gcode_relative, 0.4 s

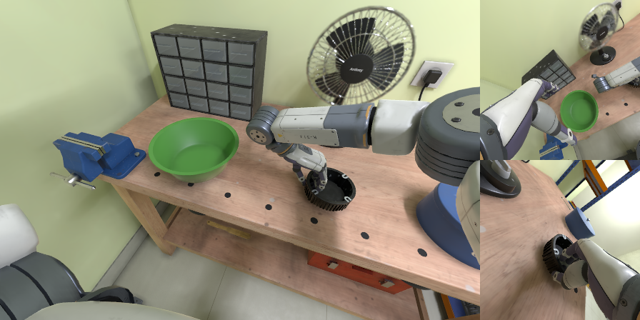R 524 -44 909, -13 -24 -96, 23 -95 21, 3, tips 16 35 124, 22 55 125, 4 51 124, -12 52 122, -28 65 110. L 391 233 1339, 0 0 -100, -100 0 0, 96, tips 15 12 123, 21 -106 124, 4 -106 125, -13 -107 122, -28 -104 102. Camera 127 27 1343, 67 23 -70, 33 -94 0

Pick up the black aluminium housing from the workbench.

T1 G91 G1 X-0.2 Y0.1 Z18.9 A0.0 B0.0 C0.0 S0.0
T1 M100 (thumb) 0.0 -1.0 0.5
T1 M100 (ring) 0.0 -1.0 -0.9
T1 M100 (little) 0.7 -1.7 -1.0
T2 G91 G1 X0.0 Y-0.1 Z0.0
